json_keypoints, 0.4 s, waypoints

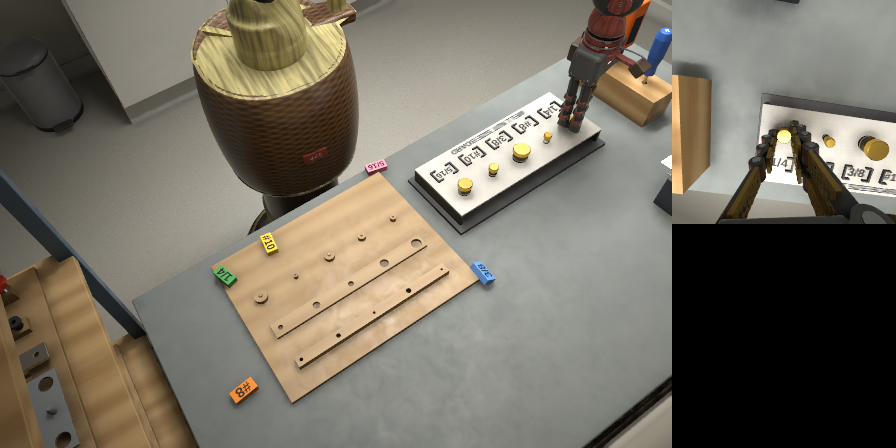R 479 480 71, 0 0 -100, 29 -96 0, 21. Base. Camera 1026 -256 891, -55 19 -81, 45 89 -9
{"arm": {"points": [478.3, 479.8, 191.3, 472.6, 499.2, 71.3, 484.7, 459.8, 71.4]}, "base": [0.0, 0.0, 0.000]}

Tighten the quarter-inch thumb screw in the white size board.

{"arm": {"points": [479.8, 479.2, 191.2, 485.6, 487.0, 71.2, 473.3, 470.6, 71.3]}, "base": [0.0, 0.1, 0.000]}
